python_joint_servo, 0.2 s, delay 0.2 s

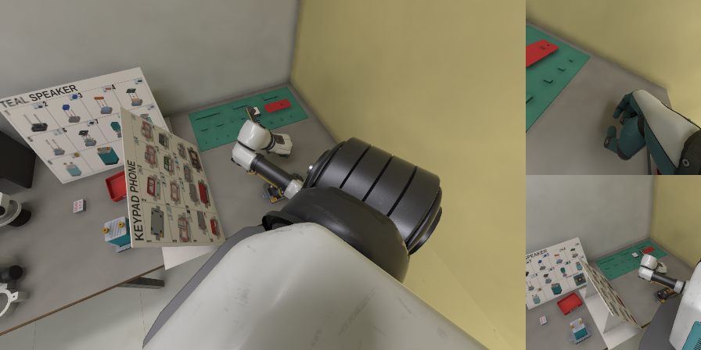R joints -5 22 101 -15 -108 124, 304 -463 28, 17 -11 -98, -55 -84 0, 7, tips 17 31 107, 18 63 108, 6 44 74, -10 40 66, -22 39 59. Torso joints 448. Base. Head -50 60. Camera 33 -55 684, 32 -38 -87, -76 -64 0
arm.servo_j([-0.092, 0.384, 1.764, -0.263, -1.880, 2.159])
arm.gripper.move(0.007)
arm.move_thumb(0.017, 0.031, 0.107)
arm.move_index(0.018, 0.063, 0.108)
arm.move_middle(0.006, 0.044, 0.074)
arm.move_ring(-0.010, 0.040, 0.066)
arm.move_little(-0.022, 0.039, 0.059)
torso.move(0.448)
base.move(0.000, 0.000, 0.000)
head.move(-0.871, 1.046)

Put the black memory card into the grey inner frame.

arm.servo_j([0.236, 0.383, 1.352, -0.285, -1.754, 2.104])
arm.move_little(-0.021, 0.039, 0.060)
head.move(-0.871, 1.045)
